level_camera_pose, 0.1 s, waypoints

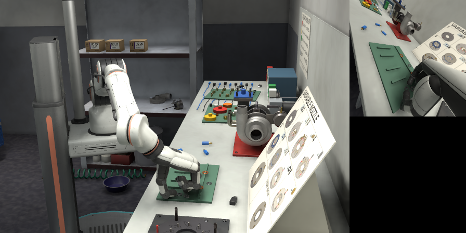R 0 625 1185, 5 100 3, 90 -6 43, 9, tips 25 45 154, 25 89 157, 9 61 105, -14 57 94, -31 56 84. Base. Camera 1450, -1 30 95, 100 3 0
R500656546505600503590494543009t500500500i500500500m500500500r500500500l500500500 B500500500

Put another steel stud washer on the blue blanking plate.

R500657546506600503591493542006t499502501i500497500r500500499l500500499
